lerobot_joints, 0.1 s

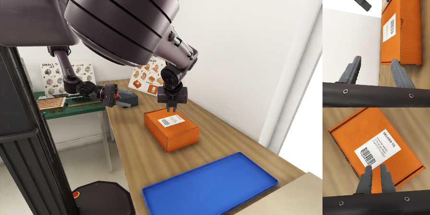R joints 43 57 -72 107 -46 -15 58, 444 -127 173, 23 45 -86, 89 -45 0, 14. L joints -18 44 -70 109 48 8 -68, 306 59 170, 87 -44 -22, -23 3 -97, 55. Torso joints 872. Base. Camera 158 -657 465, 37 82 -43, 91 -41 1
{"right_j1.pos": 43.4, "right_j2.pos": 57.0, "right_j3.pos": -71.6, "right_j4.pos": 107.2, "right_j5.pos": -45.6, "right_j6.pos": -15.1, "right_j7.pos": 57.5, "right_grip.pos": 13, "left_j1.pos": -18.0, "left_j2.pos": 43.7, "left_j3.pos": -69.5, "left_j4.pos": 108.9, "left_j5.pos": 48.5, "left_j6.pos": 8.3, "left_j7.pos": -67.6, "left_grip.pos": 50, "t1.pos": 872.2, "forward.pos": 0.0, "left.pos": 0.0, "turn_left.pos": 0.0}

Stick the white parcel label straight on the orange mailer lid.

{"right_j1.pos": 44.9, "right_j2.pos": 63.3, "right_j3.pos": -69.2, "right_j4.pos": 108.2, "right_j5.pos": -48.4, "right_j6.pos": -7.8, "right_j7.pos": 54.8, "right_grip.pos": 43, "left_j1.pos": -18.0, "left_j2.pos": 43.7, "left_j3.pos": -69.5, "left_j4.pos": 108.9, "left_j5.pos": 48.5, "left_j6.pos": 8.3, "left_j7.pos": -67.6, "left_grip.pos": 50, "t1.pos": 872.2, "forward.pos": -0.1, "left.pos": 0.0, "turn_left.pos": 0.0}
